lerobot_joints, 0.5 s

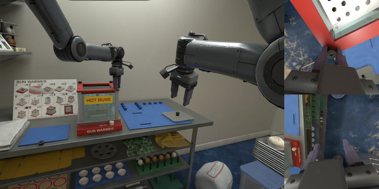R joints -32 17 -18 137 29 -82 41, 295 -226 319, 34 0 -94, -67 -70 -24, 56. L joints 31 -5 -7 63 -14 -95 103, 594 138 284, 0 1 -100, 98 -18 0, 23. Torso joints 774. Base. Camera -331 -153 482, 96 13 -25, 15 -99 5
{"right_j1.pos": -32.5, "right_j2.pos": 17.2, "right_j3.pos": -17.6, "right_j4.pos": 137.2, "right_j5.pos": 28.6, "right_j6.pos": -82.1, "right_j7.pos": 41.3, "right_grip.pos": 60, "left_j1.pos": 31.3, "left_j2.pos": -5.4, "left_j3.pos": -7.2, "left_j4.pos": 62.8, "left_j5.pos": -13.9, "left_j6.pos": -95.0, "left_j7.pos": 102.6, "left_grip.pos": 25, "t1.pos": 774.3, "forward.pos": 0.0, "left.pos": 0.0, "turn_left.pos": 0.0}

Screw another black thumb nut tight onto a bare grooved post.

{"right_j1.pos": -32.5, "right_j2.pos": 17.2, "right_j3.pos": -17.6, "right_j4.pos": 137.2, "right_j5.pos": 28.6, "right_j6.pos": -82.1, "right_j7.pos": 41.3, "right_grip.pos": 60, "left_j1.pos": 35.5, "left_j2.pos": -4.3, "left_j3.pos": -2.2, "left_j4.pos": 56.4, "left_j5.pos": -46.0, "left_j6.pos": -93.2, "left_j7.pos": 66.0, "left_grip.pos": 19, "t1.pos": 774.2, "forward.pos": 0.1, "left.pos": -0.1, "turn_left.pos": 0.0}
